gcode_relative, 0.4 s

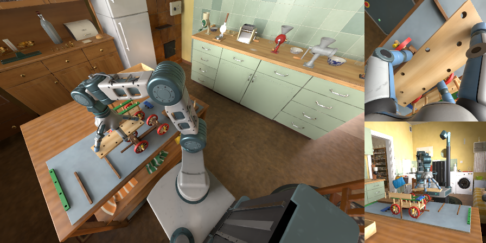R 463 144 961, 1 0 -100, 98 21 1, 80, tips 0 -49 157, 115 0 145, 0 50 158, -116 0 145. Base. Camera -3 114 1490, 47 -40 -79, -65 -76 0

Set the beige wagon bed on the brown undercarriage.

G91 G1 X-0.6 Y-94.8 Z-35.0 A-0.1 B0.1 C-3.7 S65.0
